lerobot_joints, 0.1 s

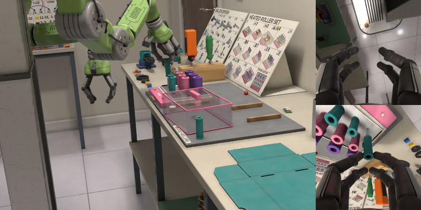R joints -57 5 42 69 26 -109 -38, 420 255 931, 37 29 -88, -61 79 0, 17, tips 18 -16 146, 18 17 147, -18 9 144, -18 -9 144. L joints -14 -66 21 138 143 114 142, 140 183 821, 0 0 -100, -96 26 0, 40, tips 18 28 147, 18 -28 147, -18 -28 147, -18 28 147. Torso joints 720. Base. Camera 51 -1343 1245, 18 94 -29, 98 -21 -6
{"right_j1.pos": -57.0, "right_j2.pos": 4.9, "right_j3.pos": 42.4, "right_j4.pos": 68.9, "right_j5.pos": 26.0, "right_j6.pos": -108.8, "right_j7.pos": -37.8, "right_grip.pos": 14, "right_thumb_x.pos": 18.2, "right_thumb_y.pos": -16.2, "right_thumb_z.pos": 146.5, "right_index_x.pos": 18.4, "right_index_y.pos": 17.0, "right_index_z.pos": 146.6, "right_middle_x.pos": -18.4, "right_middle_y.pos": 8.6, "right_middle_z.pos": 143.9, "right_ring_x.pos": -18.4, "right_ring_y.pos": -8.6, "right_ring_z.pos": 143.9, "left_j1.pos": -14.4, "left_j2.pos": -65.8, "left_j3.pos": 21.3, "left_j4.pos": 137.7, "left_j5.pos": 142.6, "left_j6.pos": 113.9, "left_j7.pos": 141.6, "left_grip.pos": 32, "left_thumb_x.pos": 18.3, "left_thumb_y.pos": 28.4, "left_thumb_z.pos": 146.9, "left_index_x.pos": 18.4, "left_index_y.pos": -27.9, "left_index_z.pos": 147.1, "left_middle_x.pos": -18.4, "left_middle_y.pos": -27.8, "left_middle_z.pos": 146.6, "left_ring_x.pos": -18.4, "left_ring_y.pos": 28.1, "left_ring_z.pos": 146.7, "t1.pos": 720.0, "forward.pos": 0.0, "left.pos": 0.0, "turn_left.pos": 0.0}

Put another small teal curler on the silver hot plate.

{"right_j1.pos": -57.0, "right_j2.pos": 4.9, "right_j3.pos": 42.4, "right_j4.pos": 68.8, "right_j5.pos": 26.0, "right_j6.pos": -108.9, "right_j7.pos": -37.7, "right_grip.pos": 1, "right_thumb_x.pos": 18.2, "right_thumb_y.pos": -9.2, "right_thumb_z.pos": 144.4, "right_index_x.pos": 18.4, "right_index_y.pos": 6.1, "right_index_z.pos": 142.6, "right_middle_x.pos": -18.4, "right_middle_y.pos": 6.3, "right_middle_z.pos": 143.1, "right_ring_x.pos": -18.4, "right_ring_y.pos": -6.3, "right_ring_z.pos": 143.1, "left_j1.pos": -14.7, "left_j2.pos": -65.8, "left_j3.pos": 21.3, "left_j4.pos": 137.7, "left_j5.pos": 142.5, "left_j6.pos": 113.9, "left_j7.pos": 141.8, "left_grip.pos": 32, "left_thumb_x.pos": 18.3, "left_thumb_y.pos": 28.9, "left_thumb_z.pos": 146.8, "left_index_x.pos": 18.4, "left_index_y.pos": -28.7, "left_index_z.pos": 147.0, "left_middle_x.pos": -18.4, "left_middle_y.pos": -27.9, "left_middle_z.pos": 146.5, "left_ring_x.pos": -18.4, "left_ring_y.pos": 27.9, "left_ring_z.pos": 146.9, "t1.pos": 720.0, "forward.pos": -0.1, "left.pos": -0.1, "turn_left.pos": 0.0}
